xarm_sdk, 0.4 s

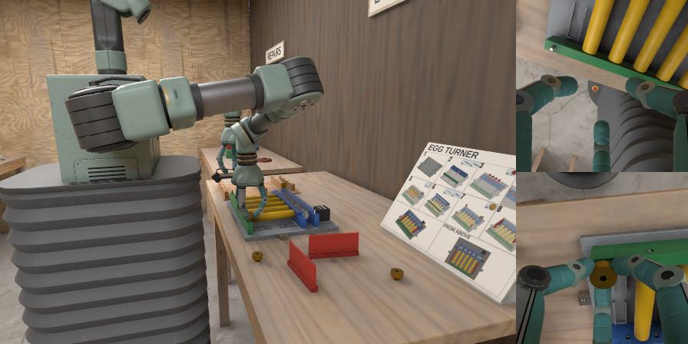R 342 75 71, 0 0 -100, 57 82 0, 20, tips 0 -17 146, 16 10 146, -16 10 146. L 340 303 163, 0 0 -100, 78 -63 0, 54, tips 0 35 147, 31 -18 147, -31 -18 147. Base. Camera 170 -808 387, 22 95 -21, 97 -23 -2
right.set_servo_cartesian([341.7, 75.2, 70.9, -179.9, 0.1, 145.4])
right.set_gripper_position(121)
right.move_thumb(0.0, -16.8, 146.1)
right.move_index(16.2, 9.6, 146.0)
right.move_middle(-15.9, 10.0, 145.9)
left.set_servo_cartesian([339.6, 302.8, 163.2, -179.9, 0.1, 50.9])
left.set_gripper_position(325)
left.move_thumb(0.0, 34.6, 146.8)
left.move_index(30.7, -17.8, 146.7)
left.move_middle(-30.5, -18.1, 146.6)
base.move(0.0, 0.0, 0.0)

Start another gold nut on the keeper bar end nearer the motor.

right.set_servo_cartesian([341.8, 74.3, 70.2, -179.7, 0.2, 83.7])
right.set_gripper_position(32)
right.move_thumb(0.0, -1.9, 138.7)
right.move_index(-2.2, -2.3, 134.9)
right.move_middle(2.2, -1.3, 135.7)
left.set_servo_cartesian([339.7, 302.5, 163.3, -179.9, 0.0, 50.9])
left.move_thumb(0.0, 34.5, 146.9)
left.move_index(29.9, -17.6, 146.0)
left.move_middle(-30.2, -17.9, 146.5)
base.move(0.0, -0.1, 0.0)
